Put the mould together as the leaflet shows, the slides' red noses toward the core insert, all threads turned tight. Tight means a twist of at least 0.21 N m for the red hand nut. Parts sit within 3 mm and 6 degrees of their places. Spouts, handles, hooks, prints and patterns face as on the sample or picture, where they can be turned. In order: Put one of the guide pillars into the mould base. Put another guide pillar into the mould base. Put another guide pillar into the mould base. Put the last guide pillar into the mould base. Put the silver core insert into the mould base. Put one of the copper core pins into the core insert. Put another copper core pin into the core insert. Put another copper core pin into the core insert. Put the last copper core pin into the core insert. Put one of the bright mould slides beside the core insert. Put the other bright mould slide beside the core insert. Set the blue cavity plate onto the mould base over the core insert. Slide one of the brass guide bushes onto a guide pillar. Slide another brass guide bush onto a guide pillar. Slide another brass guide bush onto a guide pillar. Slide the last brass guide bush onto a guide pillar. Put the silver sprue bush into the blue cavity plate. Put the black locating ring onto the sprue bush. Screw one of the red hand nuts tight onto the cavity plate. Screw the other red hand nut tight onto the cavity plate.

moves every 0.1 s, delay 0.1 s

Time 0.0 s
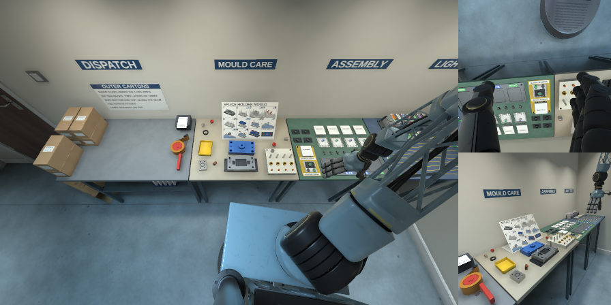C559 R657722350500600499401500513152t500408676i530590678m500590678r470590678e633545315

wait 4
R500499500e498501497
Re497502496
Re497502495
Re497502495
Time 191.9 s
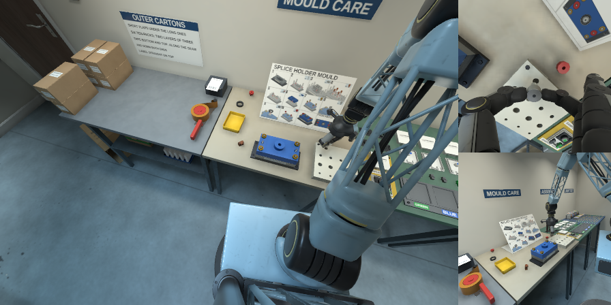C559 R626681374503600502589496545022t500475657i530605672m500521660r470604671e582519317

R452479496499482500500i500502498r500491504
R448486496499480500500
R449488495500480500500
R451490496500481501500
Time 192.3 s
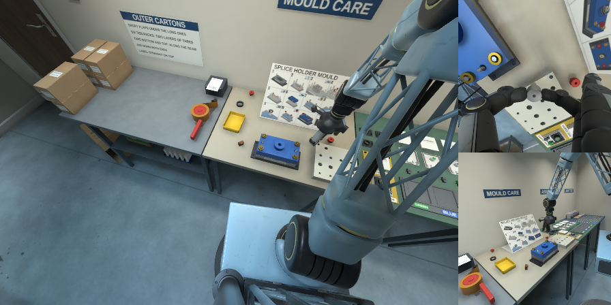C559 R606674372503600503574496567022t500475657i530602674m500521660r470596675e572512308

R451490496500481501500
R451491496499481501500
R449490496499480500500
R447492495500480500500
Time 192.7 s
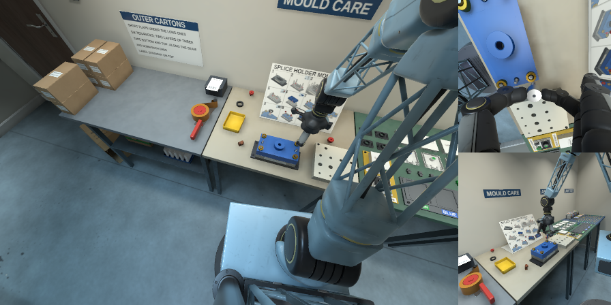C559 R585670370502600503552496585022t500475657i530601674m500521660r470596675e566509301

R447494495500482500500
R455502495500485501500
R466508498499489501500
R482508499499494501500
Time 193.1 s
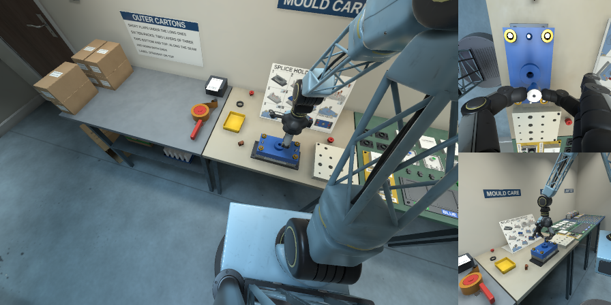C559 R566670368502600503532496595022t500475657i530601674m500521660r470596675e561507298

hold
R500500499
hold
hold
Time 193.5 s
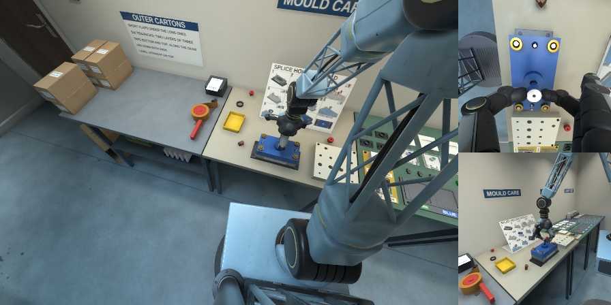C559 R564671368501600503530497595022t500475657i530601674m500521660r470596675e560508299

R500501499
R501502499500500501500
R501505499
R501507500
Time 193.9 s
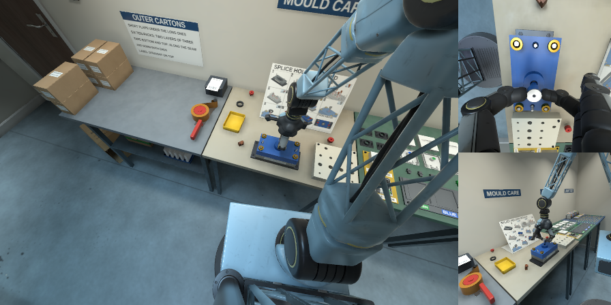C559 R565672368500600503530497595022t500475657i530601674m500521660r470596675e561508300

R500508500
R500507500
hold
R500503500
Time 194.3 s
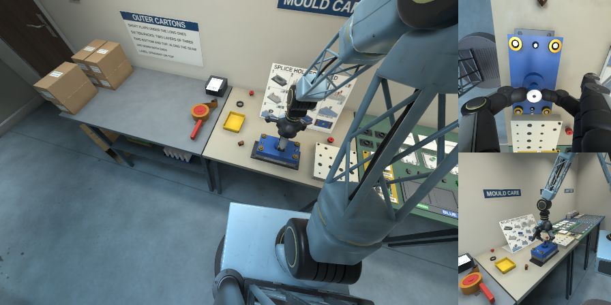C559 R565674368500600503530497595022t500476657i530601674m500521659r470596675e561509302

hold
hold
Rt500505498i500505497m500490496r500499501
R500501500t500502500i500502499m500496499
R500499500t500499500i500501500m500499500r500501500
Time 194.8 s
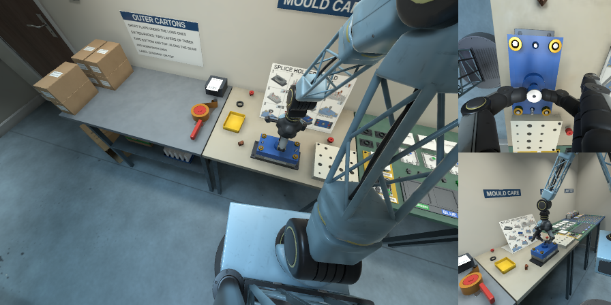C559 R565674368500600503530497595022t500475657i530602674m500521659r470595676e561509302

R500496499i500499500m500501500r500500499
R501487499t500499500
R501480499i500498501m500500499
R500484500t500497500i500502500m500503500r500506498
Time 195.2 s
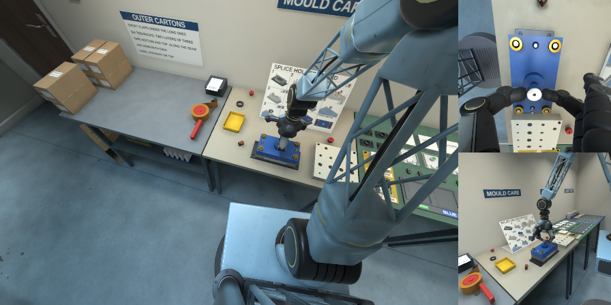C559 R565671368500600503530497595025t500474657i530601674m500522660r470595675e561507298

R500494500i500512492m500504500r500513494
Rt500497501i500514491r500518490
Ri500517487r500516490
Rr500514491
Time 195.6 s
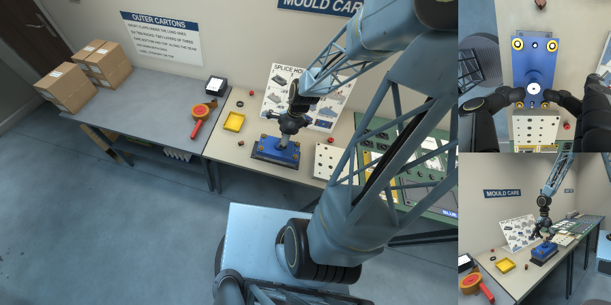C559 R565668368500600503530497595031t500471657i530609669m500526660r470609668e561507296

Ri500508494m500501500r500510493
R500500500499500500500t500505500i500509492m500497500r500509493
R500501501t500506500m500496500
R500501502499500499500
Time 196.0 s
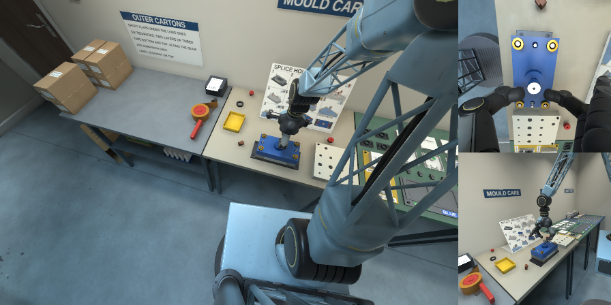C559 R565668368500600502530498595029t500472658i530621660m500525660r470623659e561507297

R500501501t500504500m500496500
R500501500m500496500
R500502500t500502500m500496500
R500502500t500503500m500496501
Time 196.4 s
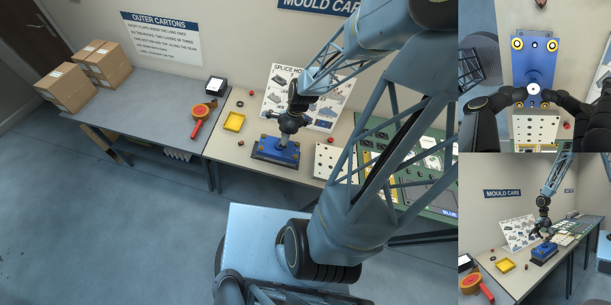C559 R565669368501600502530498595019t500477658i530625657m500520660r470625657e560507298

Rt500504500m500496501
R500501499t500504500m500495500
Rt500504500m500495500
R500501500t500504500m500495500
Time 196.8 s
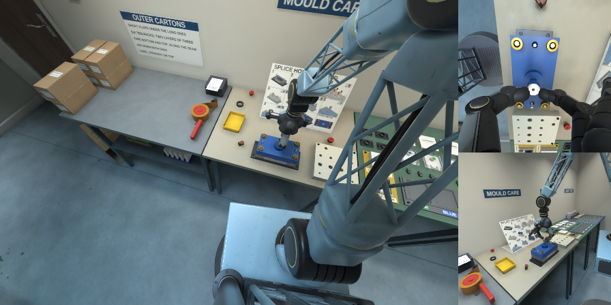C559 R565669368501600502530498595012t500480658i530625657m500515660r470625657e560507298

R500501500t500504500m500495500
R500505500t500504500m500495500
R500511500t500504500m500495500
R500515501t500504500m500496500
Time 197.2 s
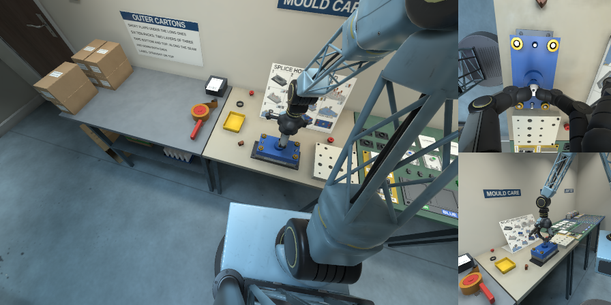C559 R565671368501600502530498595002t500485658i530625657m500510660r470625657e560508300

R501516501t500504500
R501516500
R500516500t500503500
R500515500t500499500
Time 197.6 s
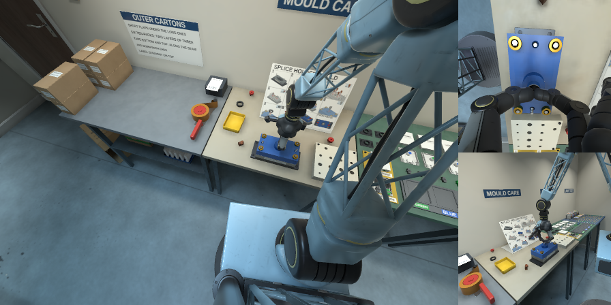C559 R565676369501600502530498595000t500488656i530625657m500507659r470625657e561510305

R500519500t500505497i500496503m500488494r500497502
R500521500t500512494i500493506m500478487r500494505
Rt500517492i500493506m500472482r500492506
Rt500515495i500492506m500473485r500492506
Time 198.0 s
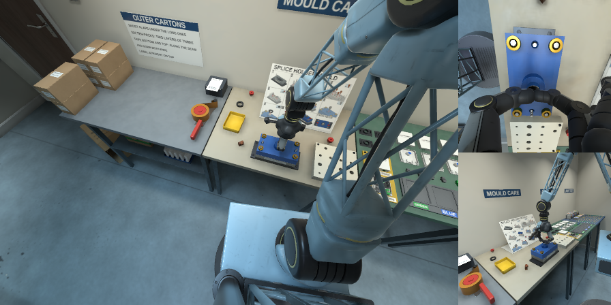C559 R565677369501600502530498595000t500489652i530619661m500506654r470620661e561510306

Ri500492506r500492506
Ri500492506r500492505
R500510499t500511497i500496503m500477489r500496503
R500498499t500496504i500504497m500497502r500504497
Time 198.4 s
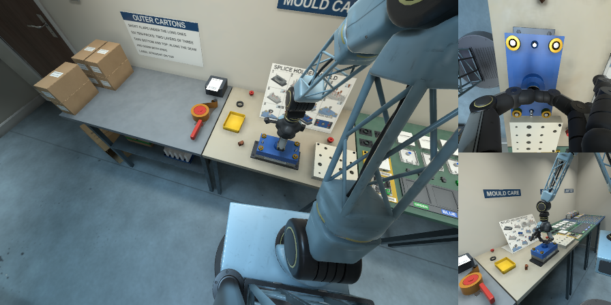C559 R565677369501600502530497595000t500490652i530612667m500506655r470611667e561510306

R500489499t500479509i500512491m500522509r500511493
R500482499t500474508i500513490m500532509r500512491
R496479507500499500500t500475507r500509493
R490479520499497501500
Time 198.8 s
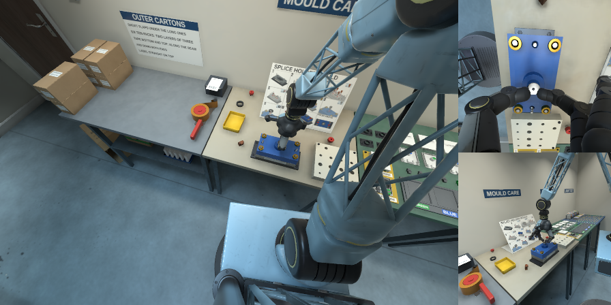C559 R565671369501600502530498595032t500472661i530622659m500527664r470621660e560508300

R484486535499494501500
R480497545499492500500
R477508550500491500500
R475513551500491500500
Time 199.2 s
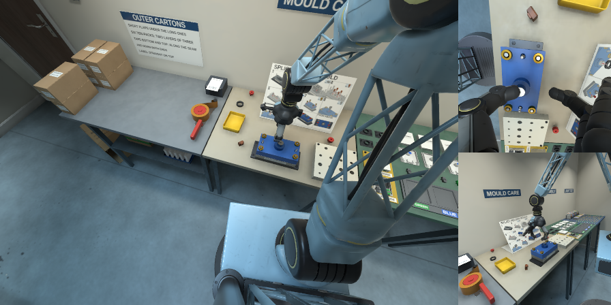C559 R556668386501600500519500598054t500460663i530624657m500537666r470625657e559512309

R476514550500491500500
R477514550500491500500
R476515550500491501500
R476514550501491501500
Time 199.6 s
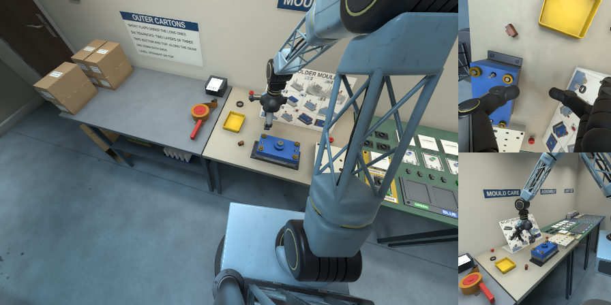C559 R548673405501600499508501600054t500460663i530624657m500537666r470625657e556522327

R477514550501492500500
R477514550501493500500
R476515551501495500500
R477514551
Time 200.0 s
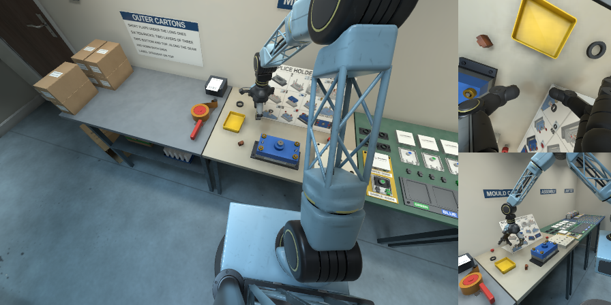C559 R537680428501600499496501600054t500460663i530624657m500537666r470625657e552536342

R476514550
R476515549
R477517549501500501500
R478520548
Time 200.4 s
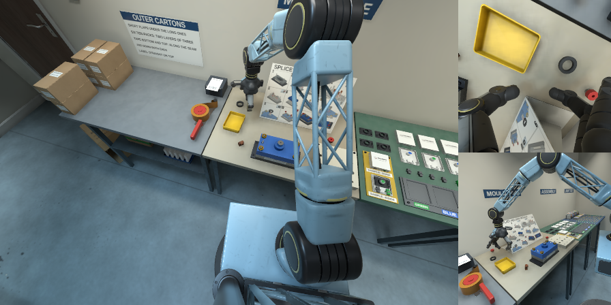C559 R526686449501600498495502600054t500460663i530624657m500537666r470625657e546552356

R481524541
R486528529
R492523517
R498512507
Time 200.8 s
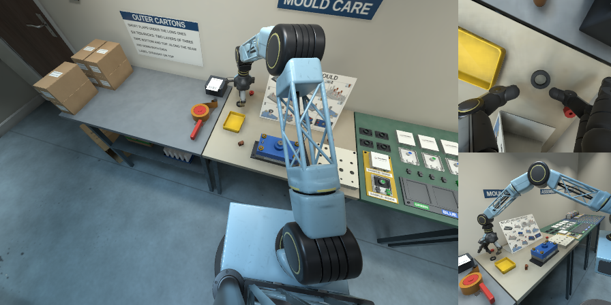C559 R521695461500600498495502600054t500460663i530624657m500537666r470625657e542569366

hold
hold
hold
hold
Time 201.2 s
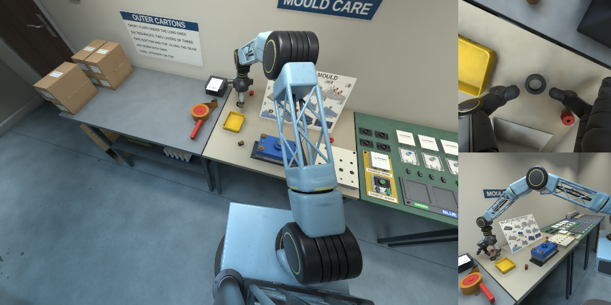C559 R520697463500600499496501600054t500460663i530624657m500537666r470625657e542569366

hold
hold
R501500500
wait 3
R500506501
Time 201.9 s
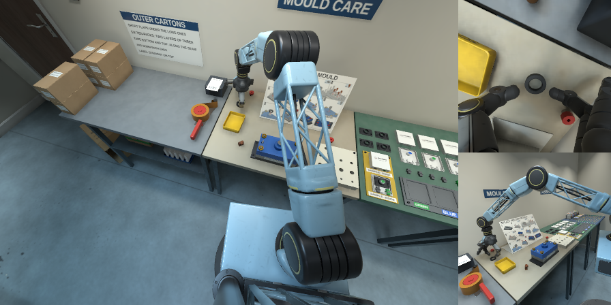C559 R520697462500600499496501600054t500460663i530624657m500537666r470625657e542569366

R500513502
R500518502
R500517501
R500513500501500500500
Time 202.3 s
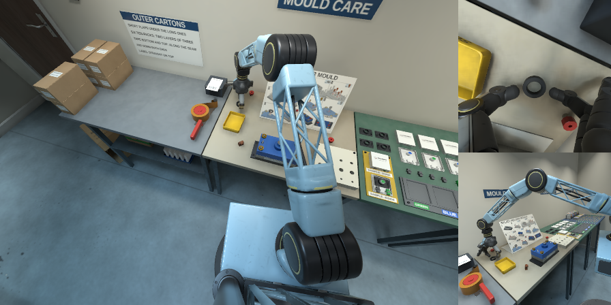C559 R520702463500600499496501600054t500460663i530624657m500537666r470625657e542573368

R500510500
Rt500501499m500501500
Rt500501500
R501508500m500501501
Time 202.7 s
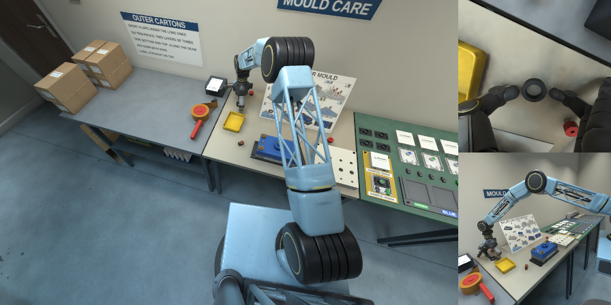C559 R520704464500600500496500600054t500460661i530624657m500537664r470625657e542573368

Rt500500502
Rt500502500m500498498
Rt500506497m500495496
hold
Rm500496498
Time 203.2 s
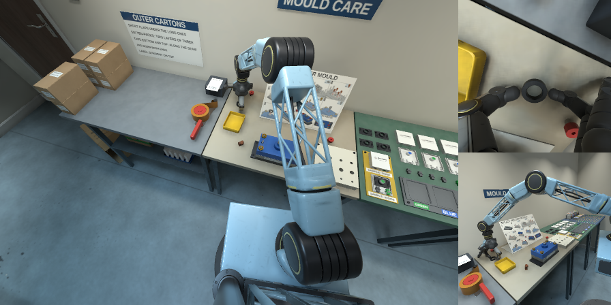C559 R520705463500600500496500600046t500464658i530624657m500534660r470625657e542574368

Rt500501501m500496500
R500503500t500498503m500497499
Rt500500503i500498502m500495499r500497502
Rt500503502i500493506m500493498r500493506
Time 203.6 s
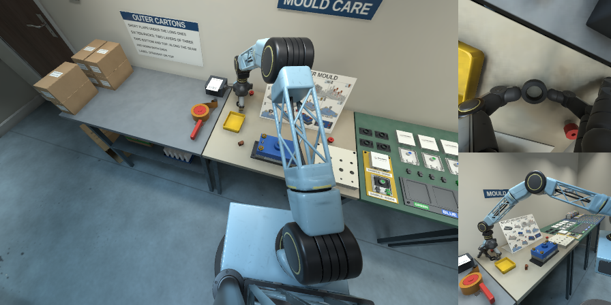C559 R520705463500600500496500600044t500464658i530624658m500532660r470623659e542574368

Ri500491507r500492506
R500500500t500504499i500491507m500492498r500492506
R500497500t500504498i500492506r500492506
R500494500i500492506r500492506
